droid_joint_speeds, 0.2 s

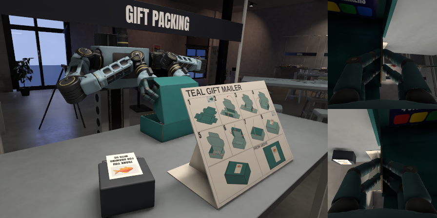R joints 59 33 -58 126 25 -104 -19, 517 -104 172, 75 -6 -66, 10 99 3, 0, tips 19 -7 129, 19 5 129, -19 5 130, -19 -7 131. L joints 83 41 -81 127 40 -95 -2, 515 113 172, 75 7 -66, -12 99 -3, 0, tips 19 5 130, 19 -7 130, -19 -8 129, -19 4 129. Torso joints 599. Base. Camera 1166 -608 349, -74 62 -26, 64 77 3

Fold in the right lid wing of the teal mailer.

[-0.14, 0.14, -0.29, 0.28, -0.58, 0.12, 0.22, 1.00, 0.000, 0.000, 0.000, 0.000, 0.000, 0.000, 0.000, 0.000, 0.000, 0.000, 0.000, 0.000, 0.00, 0.05, -0.34, 0.28, -0.58, -0.03, 0.34, 1.00, 0.000, 0.000, 0.000, 0.000, 0.000, 0.000, 0.000, 0.000, 0.000, 0.000, 0.000, 0.000, -0.007, 0.000, 0.000, 0.00]
